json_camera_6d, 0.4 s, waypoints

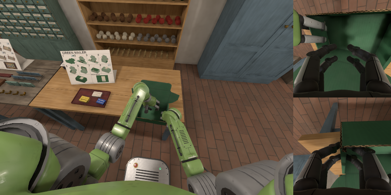R 156 145 823, 7 17 98, -98 -15 10, 3, tips 19 -7 144, 18 12 143, -18 12 143, -18 -7 144. L 52 71 797, 33 44 83, -92 -3 38, 25, tips 18 20 146, 18 -21 147, -18 -20 147, -18 21 147. Base. Camera 804, 0 -57 -82
{"right": {"position": [0.156, 0.145, 0.823], "rotation": [-0.166, 0.974, -0.157, -0.984, -0.151, 0.099], "gripper": 0.003, "thumb": [0.019, -0.007, 0.144], "index": [0.018, 0.012, 0.143], "middle": [-0.018, 0.012, 0.143], "ring": [-0.018, -0.007, 0.144]}, "left": {"position": [0.052, 0.071, 0.797], "rotation": [-0.193, 0.896, -0.399, -0.924, -0.030, 0.381], "gripper": 0.025, "thumb": [0.018, 0.020, 0.146], "index": [0.018, -0.021, 0.147], "middle": [-0.018, -0.020, 0.147], "ring": [-0.018, 0.021, 0.147]}, "base": [0.000, 0.000, 0.000]}

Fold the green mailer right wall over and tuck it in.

{"right": {"position": [0.156, 0.145, 0.824], "rotation": [-0.166, 0.974, -0.157, -0.984, -0.151, 0.098], "gripper": 0.000, "thumb": [0.019, 0.013, 0.132], "index": [0.018, -0.012, 0.131], "middle": [-0.018, -0.016, 0.128], "ring": [-0.018, 0.024, 0.123]}, "left": {"position": [0.106, 0.057, 0.791], "rotation": [-0.189, 0.935, -0.300, -0.841, 0.003, 0.541], "gripper": 0.010, "thumb": [0.018, 0.012, 0.146], "index": [0.018, -0.013, 0.147], "middle": [-0.018, -0.010, 0.147], "ring": [-0.018, 0.014, 0.147]}, "base": [0.000, 0.000, 0.000]}
